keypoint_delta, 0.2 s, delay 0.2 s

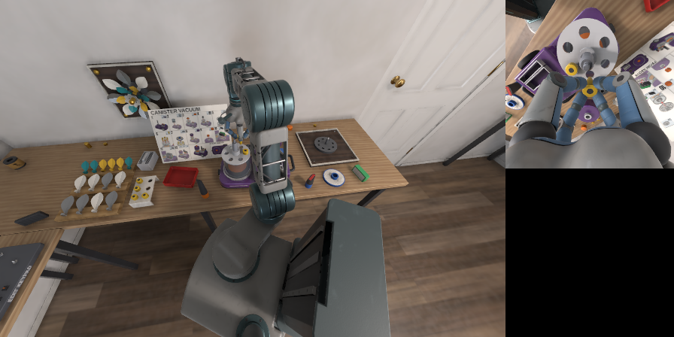R -58 514 597, 0 100 0, -16 0 99, 22, tips 0 -20 157, 21 0 157, 0 21 157, -20 0 157. Base. Head -69 52. Camera 778, 0 79 62, 100 0 0

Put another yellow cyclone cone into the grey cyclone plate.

R499532499498500515503500486t500510496i484500492m502486493r515500492 B500500500
